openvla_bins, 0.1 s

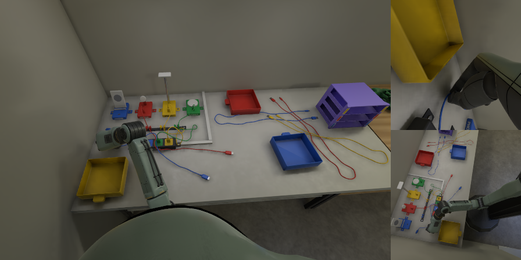R -371 62 843, -17 6 98, -97 17 -18, 0, tips 20 48 149, 22 64 151, 8 54 75, -13 52 67. Base. Head -17 51. Camera 721, 0 -62 -78

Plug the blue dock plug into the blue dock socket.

128 128 128 128 128 128 0 128 128 128 128 128 128 128 128 128 128 128 128 128 128 128 128 128
